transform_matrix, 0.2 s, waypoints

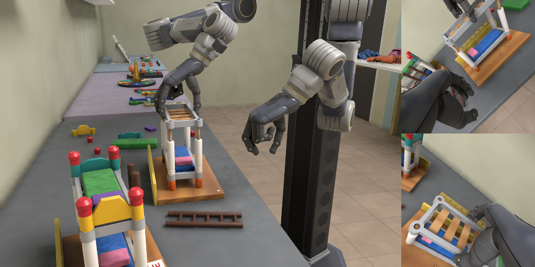R 465 10 194, 0 2 -100, 91 -41 -1, 71, tips 16 6 125, 24 92 126, 6 92 125, -10 42 56, -22 42 51. L 364 219 132, 0 0 -100, -81 59 0, 25, tips 15 -27 124, 23 -67 126, 7 -67 125, -10 -40 66, -21 -39 59. Base. Camera 929 761 426, -55 -78 -32, -82 58 -1
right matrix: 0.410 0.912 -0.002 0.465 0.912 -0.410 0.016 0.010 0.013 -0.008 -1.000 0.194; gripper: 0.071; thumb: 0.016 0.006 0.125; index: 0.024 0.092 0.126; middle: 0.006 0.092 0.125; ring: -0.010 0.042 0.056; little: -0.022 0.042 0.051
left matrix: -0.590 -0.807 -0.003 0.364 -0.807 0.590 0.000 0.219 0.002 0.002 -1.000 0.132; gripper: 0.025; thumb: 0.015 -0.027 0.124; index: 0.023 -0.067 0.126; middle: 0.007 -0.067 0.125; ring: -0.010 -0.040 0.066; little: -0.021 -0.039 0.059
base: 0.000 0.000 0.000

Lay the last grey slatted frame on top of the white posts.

right matrix: 0.411 0.912 -0.002 0.465 0.912 -0.411 0.016 0.009 0.014 -0.008 -1.000 0.176; gripper: 0.056; thumb: 0.016 0.026 0.123; index: 0.023 0.082 0.126; middle: 0.006 0.082 0.125
left index: 0.024 -0.068 0.126; little: -0.021 -0.040 0.059
